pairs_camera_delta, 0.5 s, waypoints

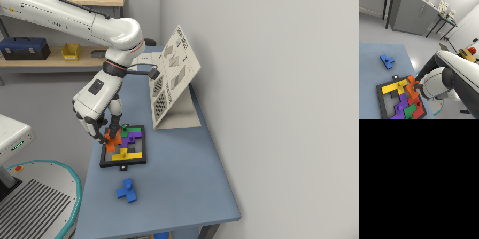R -220 52 605, -5 74 67, -63 50 -60, 0, tips 21 52 176, 23 80 178, 9 65 89, -14 61 80, -31 59 72. Base. Camera 1352, 7 -74 -67

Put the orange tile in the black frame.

position x=-12 y=+23 z=+20 rotation rx=-0.8 ry=+7.3 rz=+7.5 grip=+1 thumb thumb_x=+4 thumb_y=+18 thumb_z=-6 index index_x=+3 index_y=-18 index_z=-7 middle middle_x=+0 middle_y=+0 middle_z=+0 ring ring_x=+0 ring_y=+1 ring_z=-1 little little_x=+1 little_y=+0 little_z=+0 | base forward=+0 left=+0 turn_left=+0.0
